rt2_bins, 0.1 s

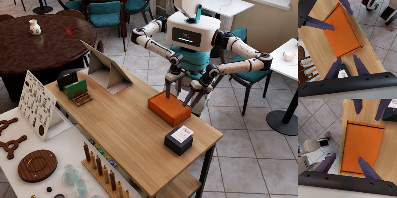R 404 57 915, 0 0 -100, 94 -33 0, 92. L 490 196 941, 27 -32 -91, -70 57 -42, 50. Base. Camera 1595 567 1943, -66 -39 -64, -51 86 1

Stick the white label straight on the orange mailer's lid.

0 128 128 128 128 128 128 71 130 132 131 114 143 142 195 128 128 128
